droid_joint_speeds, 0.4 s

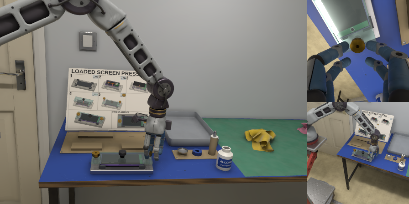R joints 78 55 86 0 40 -55, 378 -623 60, 0 1 -100, 93 -38 -1, 31, tips 18 -23 147, 18 23 147, -18 23 147, -18 -23 147. Torso joints 487. Base. Camera -488 -453 540, 94 -17 -31, -15 -99 8

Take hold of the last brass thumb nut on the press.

[-0.06, 0.00, -0.01, -0.02, 0.00, -1.99, 0.75, 0.000, 0.000, 0.000, 0.000, 0.000, 0.000, 0.000, 0.000, 0.000, 0.000, 0.000, 0.000, 0.000, 0.000, 0.000, 0.000]
